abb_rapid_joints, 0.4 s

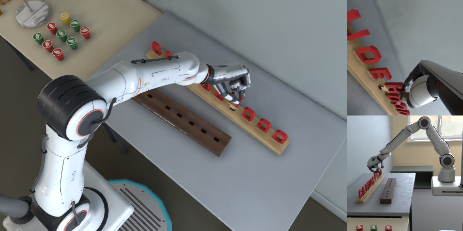R joints -1 24 106 -96 37 50, 722 -146 131, 3 -64 -76, 100 -1 5, 0, tips 22 53 176, 23 81 178, 9 63 90, -14 59 80, -31 59 72. Torso joints 530. Base. Camera 193 -308 1035, 31 30 -90, 66 -75 -2
MoveAbsJ [-0.6,24.3,106.3,-95.9,37.2,50.4], vmax, fine, tool0;
g_MoveTo 0.0;
Set_thumb [21.6,53.2,176.1];
Set_index [23.4,80.6,177.9];
Set_middle [9.0,63.2,89.9];
Set_ring [-14.4,59.0,79.9];
Set_little [-31.0,59.3,72.3];
Set_torso [530.0];
Set_base [0.0,0.0,0.0];

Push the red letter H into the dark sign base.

MoveAbsJ [-1.9,18.3,107.4,-88.5,38.9,41.3], vmax, fine, tool0;
Set_thumb [23.3,69.6,170.5];
Set_index [25.7,65.2,172.2];
Set_middle [9.0,64.5,89.2];
Set_ring [-14.3,60.8,79.7];
Set_little [-30.4,59.3,71.9];
Set_base [0.1,-0.1,0.0];
